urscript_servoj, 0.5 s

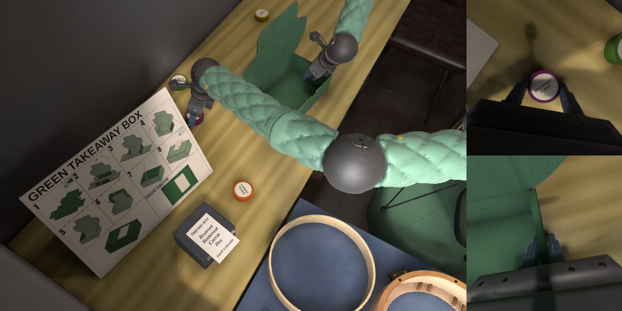R joints 97 24 -102 115 -115 93 -73, 709 22 21, 45 -21 -87, -27 -96 9, 19. L joints 106 39 -121 76 97 -62 44, 991 344 18, 25 4 -97, 15 -99 0, 59. Torso joints 469. Camera 575 997 976, 21 -49 -84, -92 -39 0
servoj([1.6868, 0.4139, -1.7763, 2.0114, -2.0106, 1.6174, -1.2739]) # right
rq_move(211) # right
servoj([1.8585, 0.6743, -2.1116, 1.3278, 1.6917, -1.0885, 0.7659]) # left
rq_move(118) # left
set_torso([0.469])

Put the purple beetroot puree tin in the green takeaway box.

servoj([1.7032, 0.4044, -1.7864, 2.0198, -2.0322, 1.6422, -1.2529]) # right
rq_move(163) # right
servoj([1.9641, 0.7483, -2.1134, 1.4689, 1.6946, -1.1466, 0.7805]) # left
rq_move(144) # left
set_torso([0.468])
